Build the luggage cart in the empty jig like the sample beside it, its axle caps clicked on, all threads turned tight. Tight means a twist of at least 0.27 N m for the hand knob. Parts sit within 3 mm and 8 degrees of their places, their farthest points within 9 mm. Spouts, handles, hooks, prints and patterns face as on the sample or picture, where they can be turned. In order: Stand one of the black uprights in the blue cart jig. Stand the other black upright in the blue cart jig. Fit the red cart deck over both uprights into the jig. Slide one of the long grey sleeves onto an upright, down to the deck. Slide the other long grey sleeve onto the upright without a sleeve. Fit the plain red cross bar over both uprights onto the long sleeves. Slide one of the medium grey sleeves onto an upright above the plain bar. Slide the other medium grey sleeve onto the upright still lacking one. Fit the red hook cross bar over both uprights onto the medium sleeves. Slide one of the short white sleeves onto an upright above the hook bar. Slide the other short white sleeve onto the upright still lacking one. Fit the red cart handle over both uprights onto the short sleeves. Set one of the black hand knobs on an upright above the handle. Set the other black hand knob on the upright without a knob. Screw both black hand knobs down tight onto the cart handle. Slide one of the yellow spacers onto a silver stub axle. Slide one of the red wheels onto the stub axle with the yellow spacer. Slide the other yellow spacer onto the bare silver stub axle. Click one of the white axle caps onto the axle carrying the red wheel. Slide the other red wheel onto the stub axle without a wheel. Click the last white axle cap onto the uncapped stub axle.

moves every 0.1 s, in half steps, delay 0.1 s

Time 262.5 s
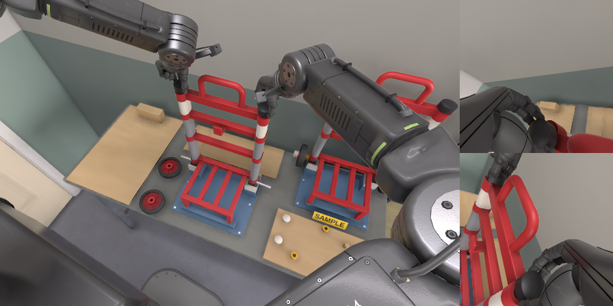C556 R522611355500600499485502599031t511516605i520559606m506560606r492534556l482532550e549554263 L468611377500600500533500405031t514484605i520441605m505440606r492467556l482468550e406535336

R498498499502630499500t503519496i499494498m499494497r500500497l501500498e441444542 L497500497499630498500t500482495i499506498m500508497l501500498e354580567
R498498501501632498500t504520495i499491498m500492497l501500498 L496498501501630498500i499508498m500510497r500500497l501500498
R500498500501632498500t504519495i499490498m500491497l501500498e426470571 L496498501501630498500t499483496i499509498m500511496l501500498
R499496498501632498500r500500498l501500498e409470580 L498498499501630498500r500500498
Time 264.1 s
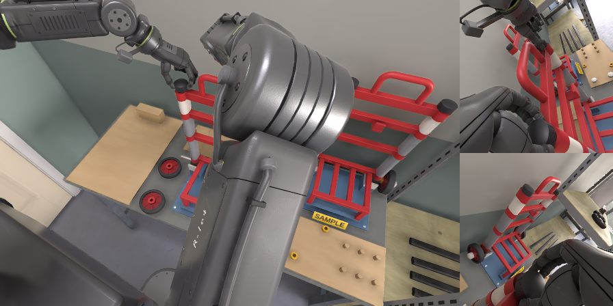C556 R522611355499600499599500489028t512519604i520560605m505559605r492534548l482534543e510540287 L468611377500600500400500494028t513481605i520441605m505440605r492466548l482465543e375563350

hold
R502496493 L501496496
hold
hold
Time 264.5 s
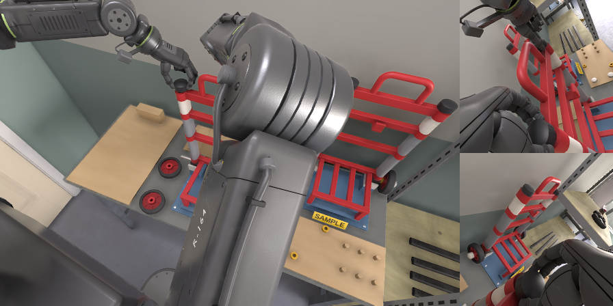C556 R522611355499600499599500489028t512519604i520560605m505559605r492535547l482535543e510540287 L468611377500600500400500494028t513481605i520441605m505440605r492466548l482465543e375563350

hold
hold
R501494496500498500500t502510498i499495499m500496499 L501496496500498500500t499491498i500504499m500505498r500499500
R501494496500494500500t499500500i500499500m500499500 L501496496500494500500t500500499i500501500m500501500r500500499
R501496496500492500500t500499500i500501500m500501500 L501498496500492500500t500501500i500499500m500499500r500501500
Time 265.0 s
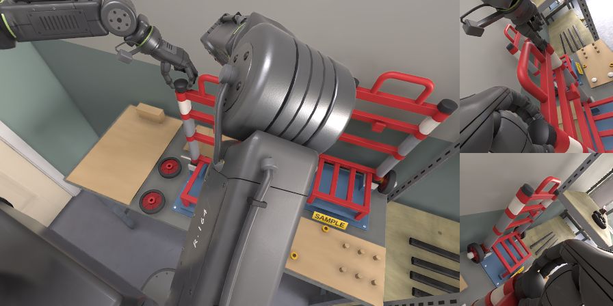C556 R522611355499600499599501489029t512518604i520560605m505560606r492535547l482535543e510540287 L468611377500600500400500493029t513482605i520441605m505439605r492465548l482465543e375563350

R501496496502488499500t500499500i500502500m500502500 L501498496502488499500t500501500i500498500m500498500r500501500
R499498496502474499500t500499500i500502500m500502500 L501498496500474500500t500501500i500497500m500498500
R499498496500454500500t500498500i500503500m500503500e531492477 L499498498500454500500t500502500i500497500m500497500
R501500496500422500500t500494500i500506500m500506500r500499503l500500501e572498458 L501498498500420500500t500507500i500493500m500494500r500500502l500500501
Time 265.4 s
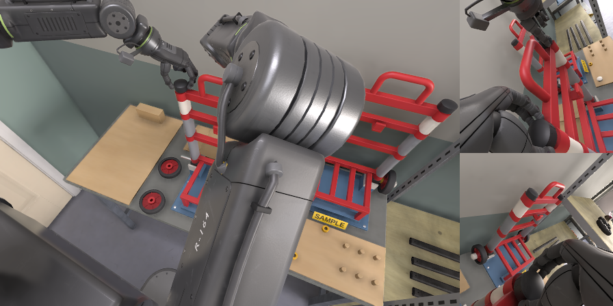C556 R522611355500600500600500502034t512516605i520563606m505562606r492535547l482535543e512538285 L468611377500600500402500480034t513484604i520438605m505437606r492466548l482465543e374561349

R501500498500392500500t501495500l500498504e615516441 L501498496501392502500t500506500i500495500r500499504l500501504
R501500496501372502500r500499506l500499503e638536426 L503498495500372500500t500503500r500500504e541436481
R501498496501362502500 L503496495500362500500l500501502
R501496498502360501500l500500501 L502496499502358499500i500499501m501500500r500500502l500500501
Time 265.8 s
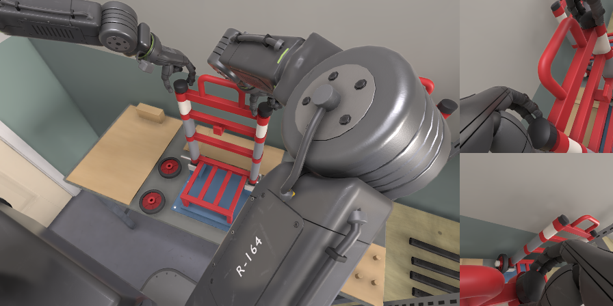C556 R522611355500600498579501561044t513511605i520568606m505567606r492534553l482534546e531541274 L468611376499600498432498426044t513489605i520433605m505432606r492466552l482466547e379550346

R499498498502358501500r500500502l500500501 L500496500504358499500r500500502l500500501e607450484
R498498499502358501500l500500501 L498498501504358501500e626448475
R499498498502360501500r500500502l501499503 L498500499502358501500r500500502l501501503e645438455
R501498498502364501500 L497498497501362502500r500500502e653444443
